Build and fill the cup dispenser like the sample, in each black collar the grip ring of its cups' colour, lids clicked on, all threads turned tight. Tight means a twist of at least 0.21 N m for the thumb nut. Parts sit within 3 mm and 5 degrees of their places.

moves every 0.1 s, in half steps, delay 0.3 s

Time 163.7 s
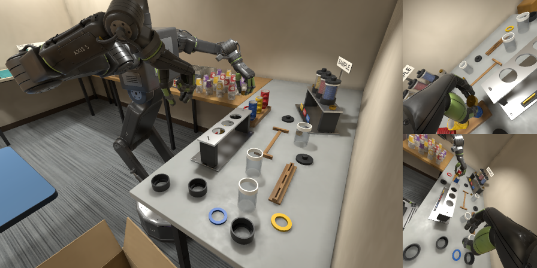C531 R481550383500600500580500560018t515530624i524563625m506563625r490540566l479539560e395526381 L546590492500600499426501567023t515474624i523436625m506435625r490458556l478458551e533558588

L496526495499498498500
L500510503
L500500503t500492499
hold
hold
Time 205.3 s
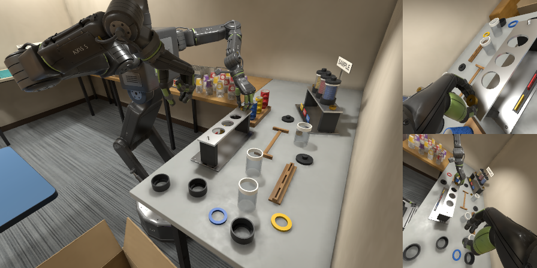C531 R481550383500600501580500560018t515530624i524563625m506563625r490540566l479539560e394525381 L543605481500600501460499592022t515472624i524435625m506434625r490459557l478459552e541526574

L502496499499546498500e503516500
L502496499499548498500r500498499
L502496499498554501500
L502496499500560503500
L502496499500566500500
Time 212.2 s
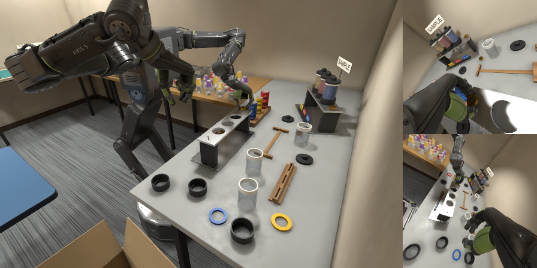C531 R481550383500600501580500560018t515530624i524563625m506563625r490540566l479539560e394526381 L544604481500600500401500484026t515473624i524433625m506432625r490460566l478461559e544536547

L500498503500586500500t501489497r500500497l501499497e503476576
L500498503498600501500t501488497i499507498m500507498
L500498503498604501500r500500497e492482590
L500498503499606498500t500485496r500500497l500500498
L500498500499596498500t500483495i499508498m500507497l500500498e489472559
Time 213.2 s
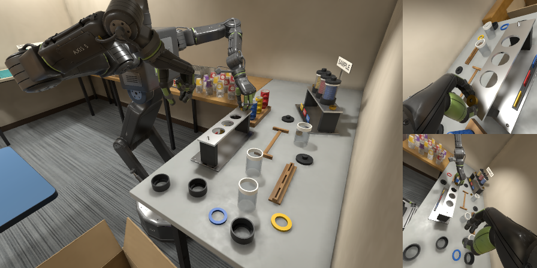C531 R481550383500600500580500560018t515530624i524563625m506563625r490540566l479539560e395526381 L543605481499600501463499593022t516472624i524436625m506435625r490459558l479460552e541526574

L502496499500544500500
L502498499500550500500t499481494r500498499l500499500
L500498500498558501500
L500496500498562501500
L500498500501576502500
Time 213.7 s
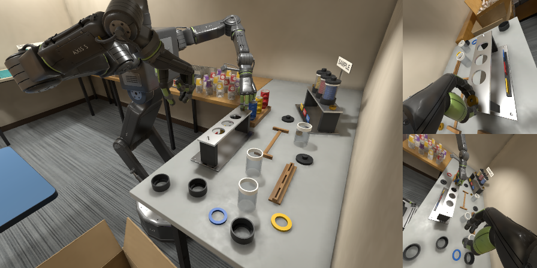C531 R481550383500600500580500560018t515530624i524563625m506563625r490540566l479539560e395526381 L543604481501600501514499599022t517472624i524436625m506435625r490458556l478459551e541525573

L499498498501594502500e512542436
L499498498500604500500
L499496498498608501500e506522401
L496496498501606502500
L496498498501606502500
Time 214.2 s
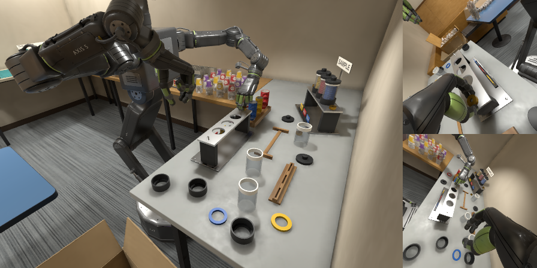C531 R481550383500600500580500560018t515530624i524563625m506563625r490540566l479539560e395526381 L544604481501600500579499562021t517472624i524435625m506435625r490457556l478458551e544538563

L496498498500608500500t497482494e487502397
L494496499500606500500
L494496499503576500500
L493496498503534500500
hold
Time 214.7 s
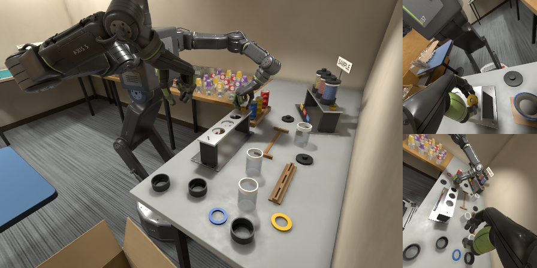C531 R481550383500600500580500560018t515530624i524563625m506563625r490540566l479539560e394526381 L544604481500600499595500469021t516471624i524435625m506434625r490457556l478458551e542539538

hold
Lt498484495i499508497m500507498
Lt499493498i499504499m500503499
Lt500501500i500499500m500499500
Lt500503500i500497500m500498500
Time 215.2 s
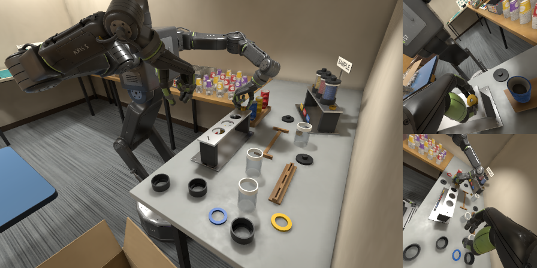C531 R481550383500600500580500560018t515530624i524563625m506563625r490540566l479539560e394526381 L544604481500600500590500456021t516471624i524435625m506434625r490457556l478458551e541539535

Lt500504500i500496500m500496500
Lt499507500i499492500m500493500r500501502l500501501
Lt499507500i499493500r500502506l500500503
Lt499504500i500496500r500501504l500501504
L499498506500498500500i500499500r500503504l501503504
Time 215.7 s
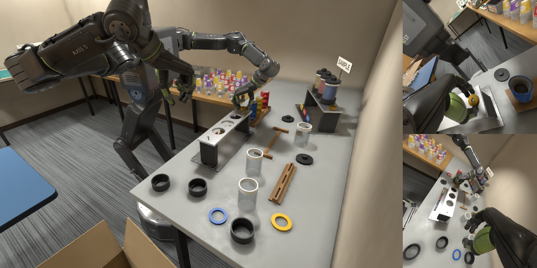C531 R481550383500600501580500560018t515530624i524563625m506563625r490540566l479539560e394526381 L544604481500600500590500455029t516475624i524431625m506431625r490457556l478458551e541539534

L498500504500472500500r500502504l501502505e504500515
L500500503500432500500
L501498504500408500500e515502568
L501496504498404501500r500500502l500500502
L500496503497404500500e507496590
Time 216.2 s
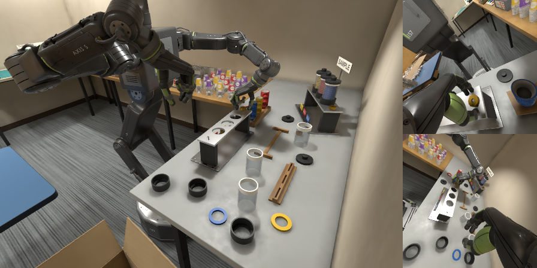C531 R481550383500600501580500560018t515530624i524563625m506563625r490540566l479539560e394526381 L543604481500600501595500470039t515481624i524426626m506426625r490461563l479461557e542539536

L500498503498404501500r500499501
L500498503498402501500r500499501e498488588
L497498503500404500500
Re503498500 L498496501499408498500e491466567
L498496501497414500500
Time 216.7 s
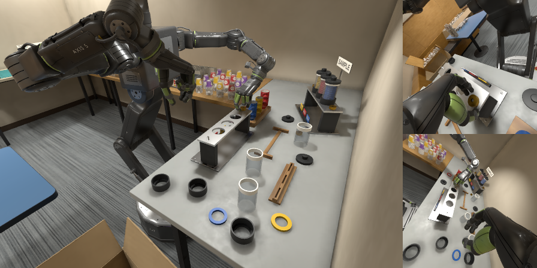C531 R481550383500600501580500560018t515530624i524563625m506563625r490540566l479539560e394525381 L544604481500600501583500556039t515481624i524426626m506426625r490460565l478461560e544539558

L500496503497424500500
L498496501498440501500e494442502
L498498501498452501500
L498498501500454500500
L497498503500456500500e497472490
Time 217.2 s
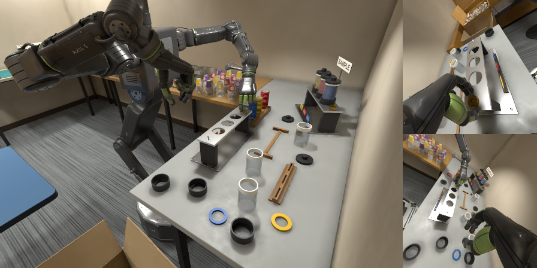C531 R481550383500600501580500560018t515530624i524563625m506563625r490540566l479539560e394526381 L544604481500600500520500598039t515480624i524426626m506426625r490460566l478461560e542529574

L497498503498456501500e500516510
L498500504498454501500e504548520
L503498503500458500500e504554515
L504496502500474500500
L501498502500490500500e501524504
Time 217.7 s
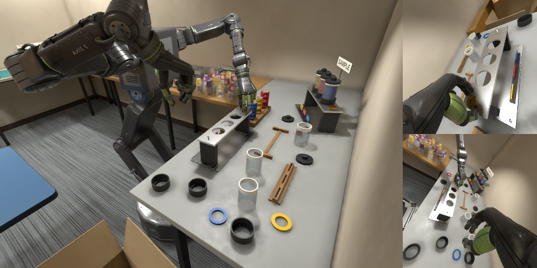C531 R481550383500600501580500560018t515530624i524563625m506563625r490540566l479539560e394526381 L543604481499600500474500597039t515481624i524426626m506426625r490460566l478461560e541523574

Le501514507
hold
hold
hold
hold
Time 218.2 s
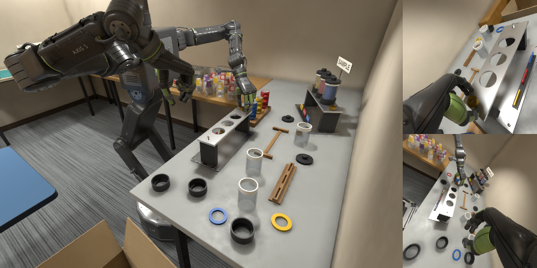C531 R481550383500600501580500560018t515530624i524563625m506563625r490540566l479539560e394525381 L544604481500600500463500593039t515481624i524426626m506426625r490460566l478461560e541529576

Li500502500m500501500
Lt500496501i500505500m500505500
Li500505500
Lt500496500i500506500m500505500
Lt500495500i500506500m500505500
Lt500495500i500506500m500505500
Lt500501500i500506500m500505500
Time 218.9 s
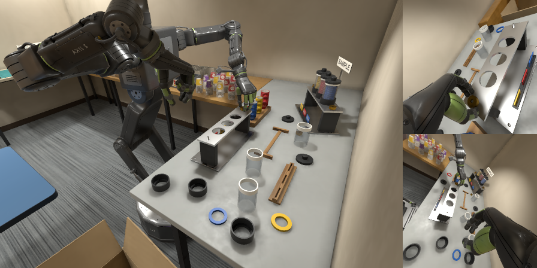C531 R481550383500600501580500560018t515530624i524563625m506563625r490540566l479539560e394525381 L544604481500600500463500593031t515477625i524431626m506431625r490460566l478461560e541529576

Lt500501500i500506500m500505500
Lt501489497i499505498m500504498r500500499l501500499
Lt502474492i498510496m499509496r500500497l501500497
Lt504462486i497515494m499514493
Lt504463485i498517494m499515493r500500497
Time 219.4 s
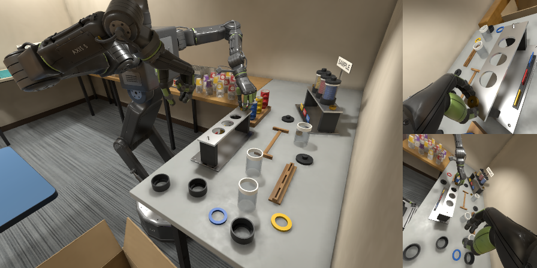C531 R481550383500600501580500560018t515530624i524563625m506563625r490540566l479539560e394525381 L544604481500600500463500593025t515477625i524437626m506436626r490460566l478461560e541529576

Lt503464485i498518493m500516492r500500497l501500497
L498498501500512500500e499484493
L498498501500532500500r500500497
L498498501500546500500r500500497l500500498
L500498500500550500500
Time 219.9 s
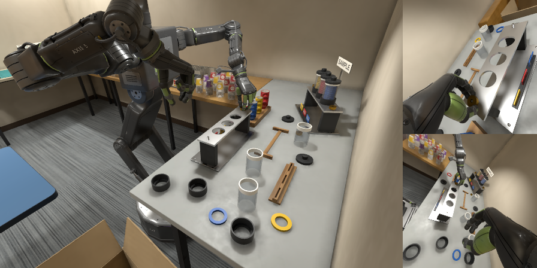C531 R481550383500600500580500560018t515530624i524563625m506563625r490540566l479539560e394525381 L543604481499600500466499594020t516473624i525438625m507436625r490460561l479461555e541528576

L501498502499550498500e503516497
L501498502499552498500r500499498l500499498e503550510
L501498502497552500500e504570505
L501498502500560500500e502580496
L501498502500580500500r499499499l500499499e504580471
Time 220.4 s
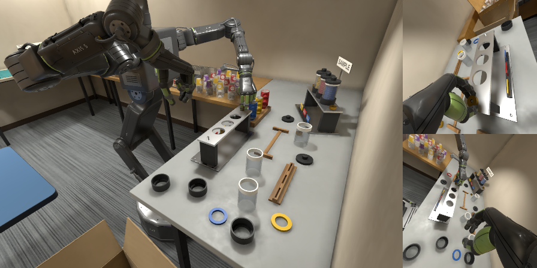C531 R481550383500600500580500560018t515530624i524563625m506563625r490540566l479539560e394525381 L543604481500600501510499599020t516473624i525438625m507436625r491460558l479461553e541529575

L501498502500598500500
L498498501500606500500
L498500501500610500500r500498499l500499500
L498498501500612500500e501506392
L497498500500598500500
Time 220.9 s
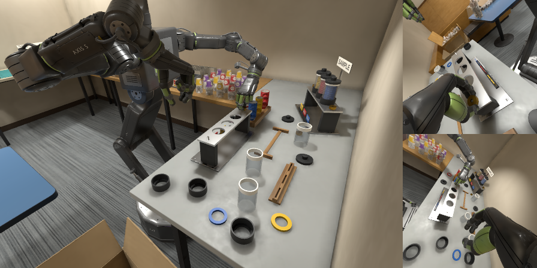C531 R481550383500600500580500560018t515530624i524563625m506563625r490540566l479539560e394526381 L544604481500600500570500572020t518472624i526438625m507436625r490459556l478459551e542544569

L497498500500556500500
hold
Lt497465485m498515493
hold
Lt497476492i497512496m499510496
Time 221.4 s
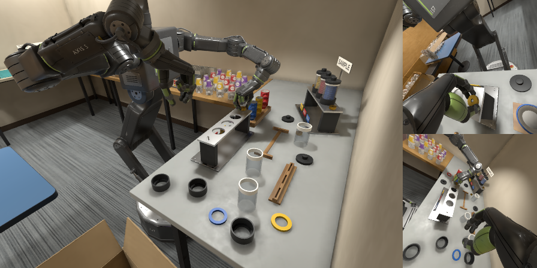C531 R481550383500600501580500560018t515530624i524563625m506563625r490540566l479539560e394525381 L544604481499600500600501505020t520472624i526437625m507437624r490457556l478458551e543546548

Lt500494499i499503499m501502499
Lt501502500i500498500m501498500
Lt501503500i500496500m501496500
Lt499506500i500493500m501493500r500500501l500500501
Lt496508500i499489500m501491501r500502504l501502503
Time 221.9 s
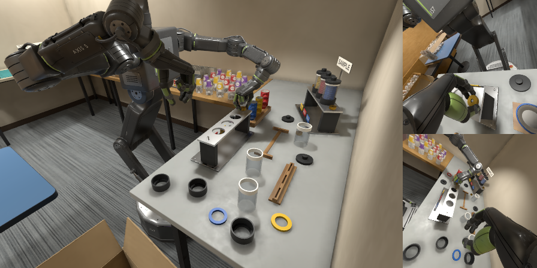C531 R481550383500600501580500560018t515530624i524563625m506563625r490540566l479539560e394525381 L544604481500600500600500504023t521474625i526436625m506436625r490457556l478458551e543546547

Lt494507500i499492500r500501503l500501503
Lt496502500i499496500r500502506l501502505
Lt497499500i499500500m499499500r500501505l500501503
Lt499498500r500500504
L500498503500494500500r500500502l500500502
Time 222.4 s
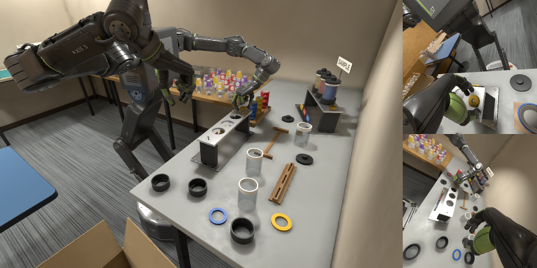C531 R481550383500600501580500560018t515530624i524563625m506563625r490540566l479539560e394525381 L543604481500600500600500504041t516482624i525425625m507426625r490459560l478460555e543546547

L500498503500474500500r500500502
L498498504500454500500e503500541
L499498506500444500500r500500502l501500502
L501498504500450500500
L500500503500472500500
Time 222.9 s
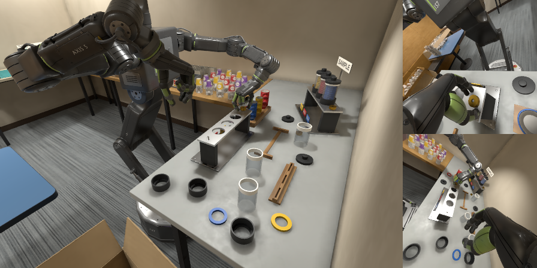C531 R481550383500600501580500560018t515530624i524563625m506563625r490540566l479539560e394525381 L543604481500600500598500522039t515481624i524426625m506426625r490459565l478461558e543546552

hold
hold
hold
hold
hold
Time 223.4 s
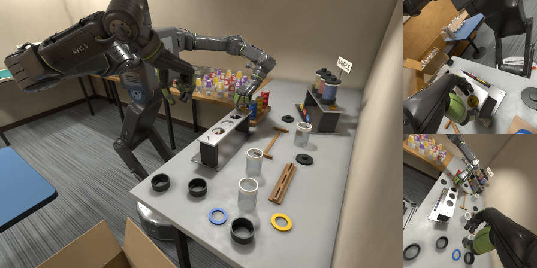C531 R481550383500600501580500560018t515530624i524563625m506563625r490540566l479539560e394525381 L544604481500600501590500544039t515481624i524426625m506426625r490459566l479461560e543546558

L498500504
hold
hold
hold
L500498503t500495500i500505500m500505500
hold
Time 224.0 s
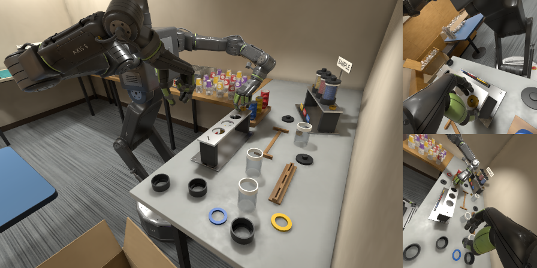C531 R481550383500600501580500560018t515530624i524563625m506563625r490540566l479539560e394525381 L543605481500600501590500544039t515481624i524426625m506426625r490459566l479461560e543546558

Lt500495500i500505500m500505500
L500498503t500495500i500505500m500505500
Li500505500m500505500
L500498503498502501500t499500500i500505500m500505500
L498498501498520501500i500505500m500505500e501496479
L497498503500538500500t500492498i499504499m500503499
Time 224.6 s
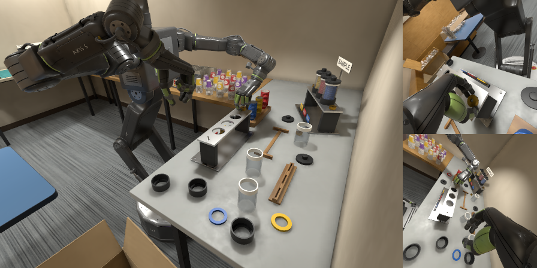C531 R481550383500600501580500560018t515530624i524563625m506563625r490540566l479539560e394525381 L544605481500600501590500544026t516474625i524433625m506434625r490459566l479461560e543546558

L500498503502546499500t502475492i498510496m500509495r500500497l500500498
L500500503500548500500t504461483i497516493m499515492
L498498504500548500500t504458481i497520492m499517491l501500497
L497498505500548500500t502460482r500500497
L497496505500550500500t502462482i498522492m501515493l501500498e493490454
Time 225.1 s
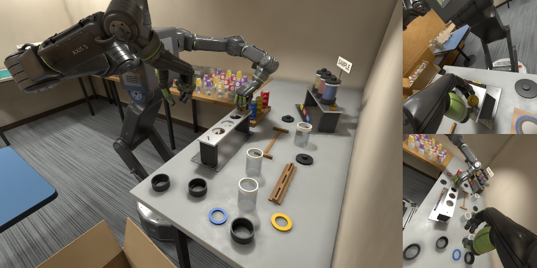C531 R481550383500600501580500560018t515530624i524563625m506563625r490540566l479539560e394526381 L544605481500600500599500514021t517472624i524435625m506437624r490459564l479461558e543546549

L495496507500550500500r500500497l500500498
L496496508500550500500t499462482i497523491r500500497l500500498
L496496508500546500500
L498496507502530499500t495462482m500513493r500500497l500499498
L499496508
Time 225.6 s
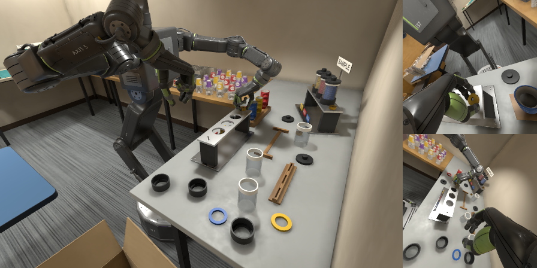C531 R481550383500600501580500560018t515530624i524563625m506563625r490540566l479539560e394525381 L544605480499600500595501469018t522471624i525435625m505440624r490460560l479460555e542545538

L499496508t491462482r499499498l500499498
hold
Lt496472489i499517494m500509495r500499499
Lt496490497i500506498m500503498r501500500
Lt500501500i500499500m500499500r501501501l500500501
Lt500503500i499497500m500497500
Lt500504500i499495500m500495500
Lt495509500i500490500m501487500r499501502l500500502
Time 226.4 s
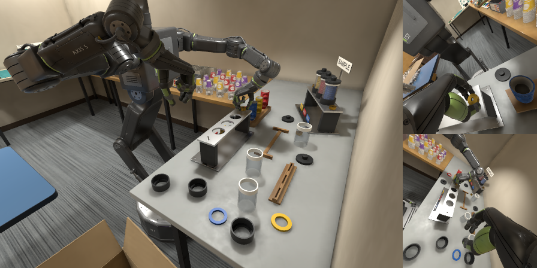C531 R481550383500600501580500560018t515530624i524563625m506563625r490540566l479539560e394525381 L544605480500600500591500458019t524471624i523434625m504440624r490459557l479459552e541545536

Lt492509500i501495500m501486501
Lt492505500m502491501r499499505l501503503
Lm501498501r500499504l501502503
Lt498499500r500500503l501501503
Lr500500502l500500502
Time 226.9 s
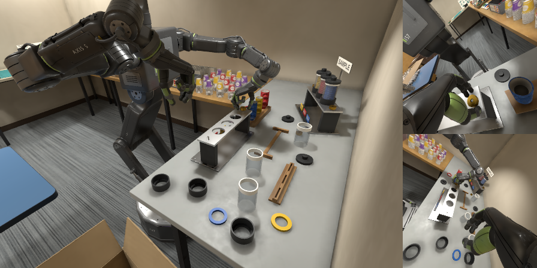C531 R481550383500600501580500560018t515530624i524563625m506563625r490540566l479539560e394525381 L544605481500600500590501457041t519481624i523425625m505426625r490461560l478459554e541545536

Lr500500502l500500502
Lt499499500r500500502
hold
Lr500500501
L500498503500498500500
L500498503500484500500l500500501
L500498503500468500500
L500498503500462500500e505496527
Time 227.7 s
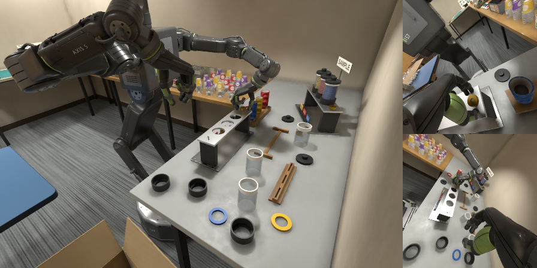C531 R481550383500600501580500560018t515530624i524563625m506563625r490540566l479539560e394525381 L544605481500600501590501457039t515480624i523426625m506426625r490460566l479461559e541545536

L500496503497458500500
L500496503499444498500
L500498503500430500500
L501498504498424501500
L501498504498428501500e504498567
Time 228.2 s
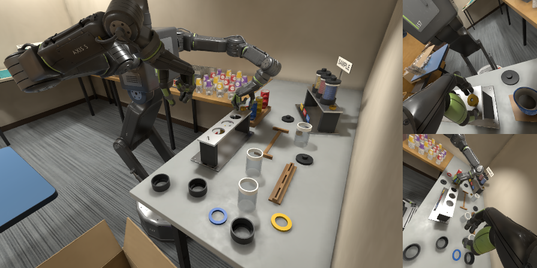C531 R481550383500600501580500560018t515530624i524563625m506563625r490540566l479539560e394526381 L544604481500600500599500483039t515480624i523426625m506426625r490460566l478461560e542545542

L498498504498456501500
L498496501500484500500
hold
hold
Lt500496500i500505500m500505500
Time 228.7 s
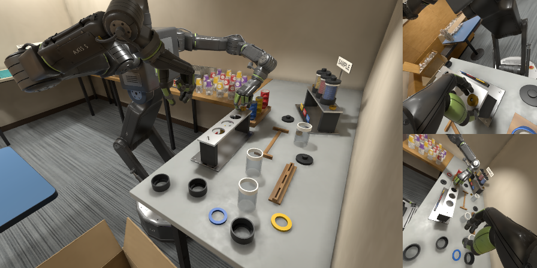C531 R481550383500600500580500560018t515530624i524563625m506563625r490540566l479539560e394526381 L544604481499600500591501542039t515480624i523426625m506426625r490460566l478461560e543545558

hold
Lm500505500
Lt500497500i500505500m500505500
Lt500497500m500505500
Li500505500m500505500
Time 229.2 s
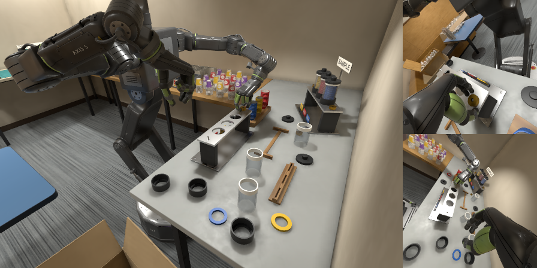C531 R481550383500600501580500560018t515530624i524563625m506563625r490540566l479539560e394526381 L544604481500600500590500543033t515478624i523430625m506429626r490460566l478461560e543545558

Lt500497501i500499500m500505500
Lt500497501i500499500m500506500
Lt500493499i499505499m500504499l500499499
Lt502478493i499513497m500510495r500500497l501499498
Lt502476491i499514496m500512493l501499497
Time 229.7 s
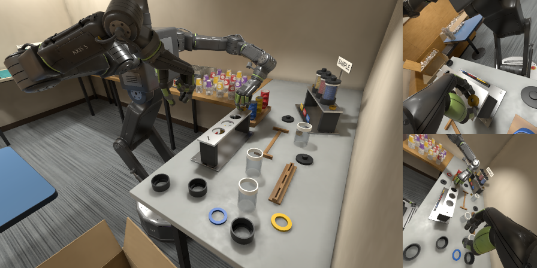C531 R481550383500600501580500560018t515530624i524563625m506563625r490540566l479539560e394526381 L544604481500600500590500543025t515475625i524433626m506436626r490460566l478461560e543545558

Lt502474490i498514495m499513493r500500497
Lt502473489i497514495m499514493r500500497l501500498
L498498504m499513494r500500497l500500498
L498498504500504500500t503474490r500500497l500500498
L500498503500520500500r500500497l500500498
L498498501500538500500
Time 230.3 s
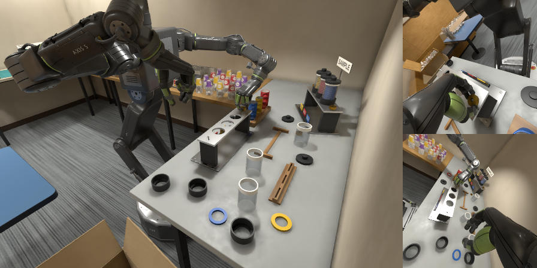C531 R481550383500600501580500560018t515530624i524563625m506563625r490540566l479539560e394526381 L544605481500600500590500543021t515472624i524435625m506437625r490460562l479460556e543545558

L497498503499546498500t502472489i498516495m500514494r500499497l500499498
L498498504499548498500t500468487i498518494m500515493l500499498
L497498505500550500500t499465484i498520493m500516492l500499498
L498498507500550500500t497463483i498522492r499499499
L498498507502548499500t496463483l500499499e495490450
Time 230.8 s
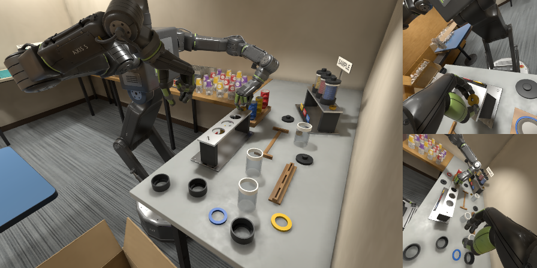C531 R481550383500600501580500560018t515530624i524563625m506563625r490540566l479539560e394526381 L544605480500600500598500521020t519472624i523434625m505438625r490460559l479460554e543546551

L498496510502548499500m501513493r500499499
L499496511502550499500
L499496511502546499500
L502496514502530499500t503466484i498524491m500509495r499498499
Lt512473487i497525491m499510496
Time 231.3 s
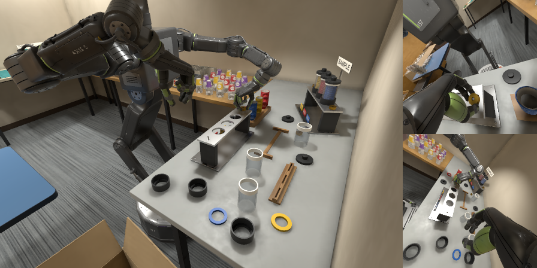C531 R481550383500600501580500560018t515530624i524563625m506563625r490540566l479539560e394526381 L544605480500600499597500477018t519471624i523433626m505442624r490458557l478458551e542545540

Lt510481491
Lt510481491i496522492m499515494
Lm501515493
L515502511t509492496i500514494m501509495r500501502l500501501
Lt508513504i502500498m501493499r500502505l501503503
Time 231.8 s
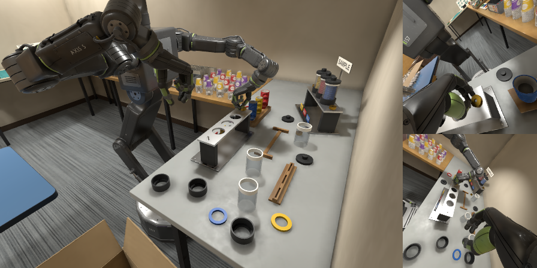C531 R480550383500600500580500560018t515530624i524563625m506563625r490540566l479539560e395525381 L542604480499600499589501455000t508452617i522439625m504445623r490457556l478458551e541545535

Lt507528507i503488500m503483501r501504507l501502507
Lt508532507i502487500m501483501r500502508
Lt510536508i502487501m500488502l500500504
Lt514537506i501495500l500500502
Lt512525501i500499500
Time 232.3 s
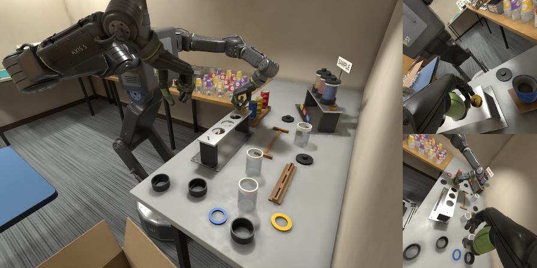C531 R480550383500600501580500560018t515530624i524563625m506563625r490540566l479539560e395525381 L542604480499600499589501455006t507454617i522433625m506434624r490460561l479461556e541544535

Lt501500500i500501500r500500501l501500501
Lt496490500i500501500
Lt494487501
Lt497493500
Lt499497500
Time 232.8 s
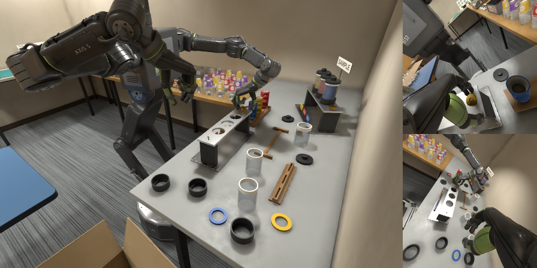C531 R481550383500600501580500560018t515530624i524563625m506563625r490540566l479539560e394526381 L544605481500600500590500456050t520491624i524425625m506426626r490460566l479461559e541544536

hold
hold
hold
hold
hold
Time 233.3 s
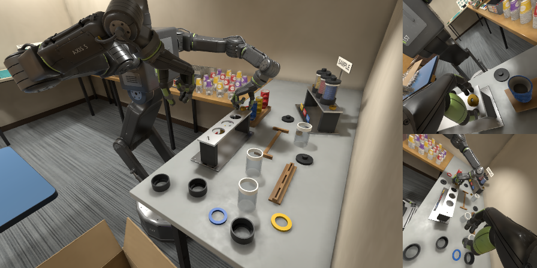C531 R481550383500600501580500560018t515530624i524563625m506563625r490540566l479539560e394526381 L544604481500600500590500456040t515481624i524426625m506426626r490460566l479461559e541544535

hold
L500498503500490500500
L500498503500478500500
L500500503500472500500
L498498504500474500500
L497498503500474500500e505496512
